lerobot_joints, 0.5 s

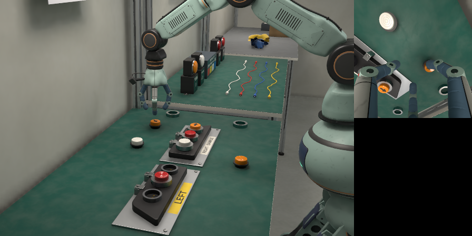R joints 7 47 72 1 55 65, 601 -79 905, -1 1 -100, 28 -96 -1, 63, tips 0 -39 147, 34 20 147, -34 20 146. Torso joints 291. Base. Camera 160 1222 1368, 25 -91 -34, -96 -27 1
{"j1.pos": 7.4, "j2.pos": 47.3, "j3.pos": 71.7, "j4.pos": 1.4, "j5.pos": 54.7, "j6.pos": 65.3, "grip.pos": 44, "thumb_x.pos": 0.0, "thumb_y.pos": -39.5, "thumb_z.pos": 146.8, "index_x.pos": 34.4, "index_y.pos": 19.8, "index_z.pos": 146.5, "middle_x.pos": -33.8, "middle_y.pos": 19.9, "middle_z.pos": 146.5, "t1.pos": 291.2, "forward.pos": 0.0, "left.pos": 0.0, "turn_left.pos": 0.0}

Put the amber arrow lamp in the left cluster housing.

{"j1.pos": 12.4, "j2.pos": 55.3, "j3.pos": 59.9, "j4.pos": 1.4, "j5.pos": 58.6, "j6.pos": 52.4, "grip.pos": 44, "thumb_x.pos": 0.0, "thumb_y.pos": -39.1, "thumb_z.pos": 146.4, "index_x.pos": 34.5, "index_y.pos": 20.1, "index_z.pos": 146.5, "middle_x.pos": -33.8, "middle_y.pos": 20.1, "middle_z.pos": 146.5, "t1.pos": 291.2, "forward.pos": 0.0, "left.pos": 0.0, "turn_left.pos": 0.0}
